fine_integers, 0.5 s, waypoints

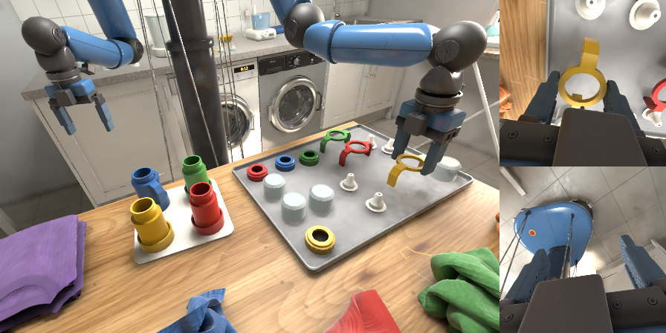R 289 -250 146, 0 0 -100, 0 -100 0, 94. L 512 525 98, 1 0 -100, -92 -38 -1, 59. Base. Camera 928 167 423, -81 1 -58, 7 100 -7
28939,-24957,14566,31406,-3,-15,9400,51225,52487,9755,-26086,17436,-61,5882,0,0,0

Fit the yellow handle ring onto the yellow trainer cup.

28918,-25025,14578,31415,-2,-3,9400,50839,41527,14019,-24124,20115,53,4883,21,-14,-1
